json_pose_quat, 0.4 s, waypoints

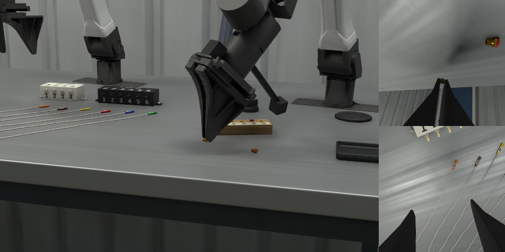R 398 -297 127, 3 2 -100, -5 100 2, 75. L 510 182 32, 52 -41 -75, 63 78 1, 7. Camera 1265 497 261, -88 -41 -26, -42 91 1
{"right": {"position": [0.398, -0.297, 0.127], "rotation": [0.015, -0.023, 1.000, 0.010], "gripper": 0.075}, "left": {"position": [0.510, 0.182, 0.032], "rotation": [0.335, 0.311, 0.882, -0.115], "gripper": 0.007}}

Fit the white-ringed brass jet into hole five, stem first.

{"left": {"position": [0.479, 0.181, 0.068], "rotation": [0.234, 0.147, 0.960, -0.033], "gripper": 0.005}}
